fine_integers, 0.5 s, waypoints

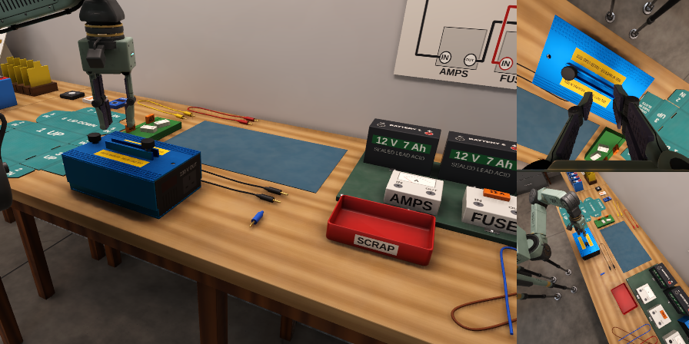R 537 22 953, 0 0 -100, -50 86 0, 34. Base. Camera 9 -541 1209, 80 39 -45, 45 -89 3
53722,2209,95275,-8206,30324,-75,3394,0,0,0

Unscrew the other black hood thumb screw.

53683,8736,94802,6842,30629,-12,3397,-6,7,1
